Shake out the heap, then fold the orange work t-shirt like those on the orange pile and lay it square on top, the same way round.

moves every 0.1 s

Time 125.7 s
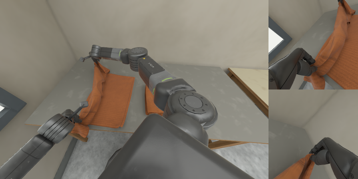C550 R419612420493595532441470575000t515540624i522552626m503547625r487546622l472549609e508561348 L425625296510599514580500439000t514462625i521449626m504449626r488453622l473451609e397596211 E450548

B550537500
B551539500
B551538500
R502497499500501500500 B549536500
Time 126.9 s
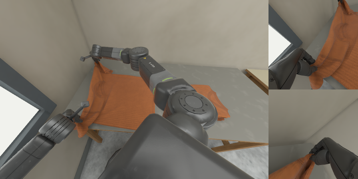C550 R420612420493595532442470576000t515540624i522552626m503547625r487546622l472549609e506561349 L426625296510599514579500439000t514462625i521449626m504449626r488453622l473451609e394596212 E450548

hold
hold
hold
hold
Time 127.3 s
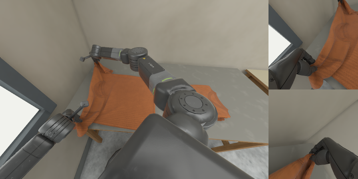C550 R420612420494595532442471576000t515540624i522552626m503547625r487546622l472549609e506561348 L426626297510599514579500439000t514462625i521449626m504449626r488453622l473451609e396596212 E450548

hold
R501498498
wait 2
R500498499
hold
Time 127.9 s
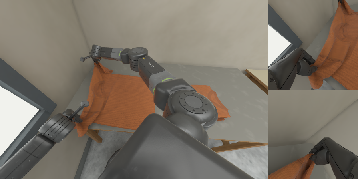C550 R420612420493595532442471576000t515540624i522552626m503547625r487546622l472549609e506561348 L426625297510599514579500439000t514462625i521449626m504449626r488453622l473451609e395596212 E450548

hold
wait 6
R500503498 L500500499
R499508498 L499503499500499500500
R498514498500501500500 L498506498499498500500
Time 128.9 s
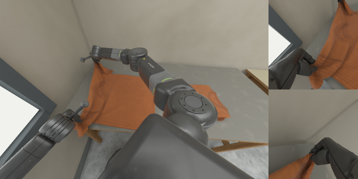C550 R420614420493595532442471576000t515540624i522552626m503547625r487546622l472549609e505562348 L426626297510599514580500440000t514462625i521449626m504449626r488453622l473451609e395596212 E450548

R497518499 L498508498499497500500
R497521499501501500500 L497508499
R497521498 L497509499500498501500
R497521498501501501500 L498509498499497501500
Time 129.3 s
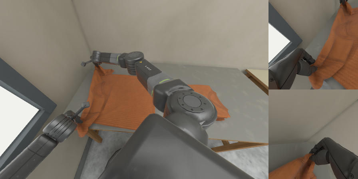C550 R418623420494594532443470576000t515540624i522552626m503547625r487546622l472549609e502566346 L424630297509599513582500442000t514462625i521449626m504449626r488453622l473451609e396598211 E450548

R497520499 L498509498499497501500
R497520498 L498508499499497501500
R497519498501501500500 L498508499
R497516498 L499507499500498500500
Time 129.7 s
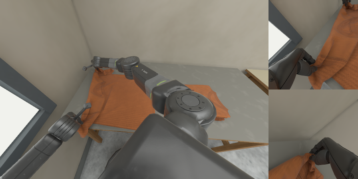C550 R417631420493594533444469577000t515540624i522552626m503547625r487546622l472549609e497571343 L424634296508599512584500445000t514462625i521449626m504449626r488453622l473451609e398599211 E450548

R498511498 L498505498
R500505499500501500500 L499502499500499500500
hold
hold
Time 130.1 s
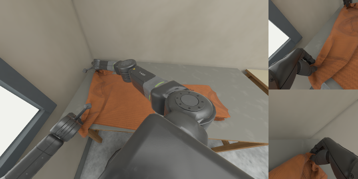C550 R416635420494594533445469577000t515540624i522552626m503547625r487546622l472549609e494573341 L423636296508599512585500447000t514462625i521449626m504449626r488453622l473451609e398600211 E450548

hold
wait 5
R501497499t503526488i498484493m502495497r500503500l499502500 L500498498t504472487i498516493m500506496r499497500l499497500
R501495499t501507496i499500499m500509501r499513501l498510501 L500496498t502491496i500498500m500494499r499490501l496488501
R500494499t500485500i499515501m500521502r499523502l498524501 L500495499t500513500i500482500m500480501r498472502l497477501
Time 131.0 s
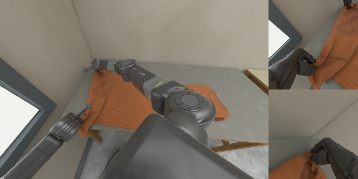C550 R416634420494594533445469577000t515541624i522554626m504551625r487553622l471554610e494573341 L423635296508599512585500447000t515461624i525448626m504445625r487447622l470445610e398600211 E450548

R500494498t499476500i499523499m500524501r500529501l500526500 L500495499t500523501i496475500m500477501r500474500l501474500
R500495498t500473501i499523499m501518500r501519499 L500496499t500526500i497479499m500482499r501482499l503483499
R501495498t500485500i500514499m501512499r501509498l502509499 L500496499t500514500i498487499m500491499r502493498l502492499
R501495498t500496500i500505499l501504499 L500495499t500504499i499496499r501497499l501496499
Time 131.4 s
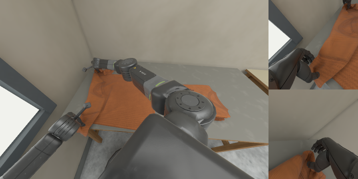C550 R416633420494594533445469577045t515516624i521577625m504574626r487576622l472577610e495572342 L423633296508599512585500447045t515484624i521424625m504424625r488424622l472423610e398599212 E450548

R501495498 L500495499t500499500i500499500
R500495498i500499500 L500495499
R500495498 L500496499
R500494499 L500495499
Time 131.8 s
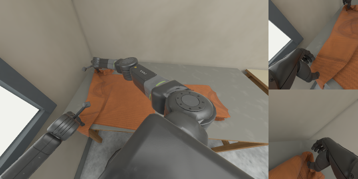C550 R416631420494594533445469577044t515517624i521576625m504576625r487576622l472579609e496571342 L423632296508599512585500447044t515483624i521424625m504424625r488423621l472421609e398599212 E450548

R500494499 L501495498
R501494499 L501495498
R501495498 L500496499
hold
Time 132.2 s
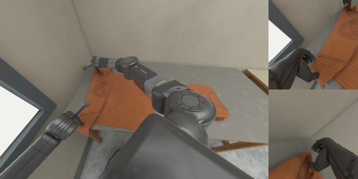C550 R416630420494594533445469577044t515517624i521576625m504576625r487576622l472579609e496571343 L423630297508599512585500447044t515483624i521424625m504424625r488423621l472421609e397599212 E450548

hold
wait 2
R500490498 L501492498e497494502
R501481498499500500500 L502483498500501500500
R503470497498500501500 L503472500500502500500
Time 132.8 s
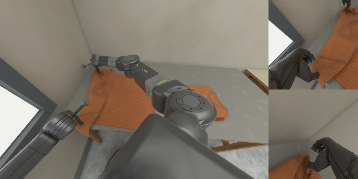C550 R417626420494595532445470578044t515517624i521576625m504576625r487576622l472579609e498569344 L424627296508599512584500446044t515483624i521424625m504424625r488423621l472421609e397597213 E450548

R505466496497500501500 L504466501500503500500
R507461495497500500500 L505463502500504500500
R509461493496501500500 L505463503500504501500
R513463490496501501500 L506466506499503501500e498482519
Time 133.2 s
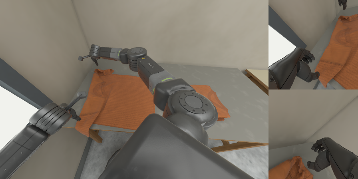C550 R419611418493596528446473580044t515517624i521576625m504576625r487576622l472579609e505561348 L425612298508599511581500442044t515483624i521424625m504424625r488423621l472421609e395591218 E450548

R517466489495501501500 L507468508499503501500e496474520
R521470487495501501500 L508471510499503501500e495468520
R523471484495501501500 L507474511499503501500e495466518
R526476482496501500500 L506478513499503501500e498468518
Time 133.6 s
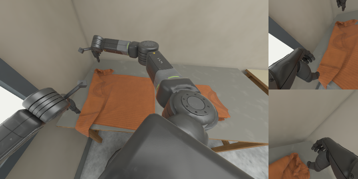C550 R428599412491597522447477582044t515517624i521576625m504576625r487576622l472579609e517555352 L428601302507599509579500438044t515483624i521424625m504424625r488423621l472421609e394579226 E450548

R527478482496500500500 L506480514499502501500e499469516
R529481481496500501500 L507482515499502500500e501469516
R529483481496501501500 L507484515499502500500e502471514
R525488483496501500500 L505489512499502501500e503476512
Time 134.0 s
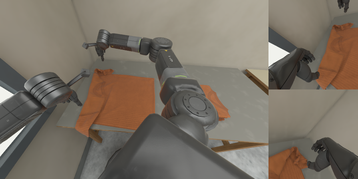C550 R439592405491598517448481583044t515517624i521576625m504576625r487576622l472579609e531551353 L431595309506600507577500436044t515483624i521424625m504424625r488423621l472421609e394567233 E450548

R517491488 L503492509e502483508
R509495493 L501496504
R502497496499500500500
hold
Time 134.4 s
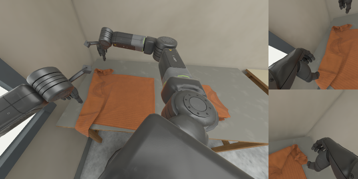C550 R443591403491598515448483584044t515517624i521576625m504576625r487576622l472579609e536550353 L431593311506600506577500436044t515483624i521424625m504424625r488423621l472421609e394562235 E450548

hold
R501498499
hold
hold
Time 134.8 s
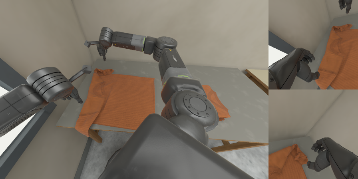C550 R443591403491599514448483584044t515517624i521576625m504576625r487576622l472579609e536550353 L431593311506600507577500436044t515483624i521424625m504424625r488423621l472421609e394562235 E450548

hold
R500499499
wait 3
B498501495
B493505482
B486510463
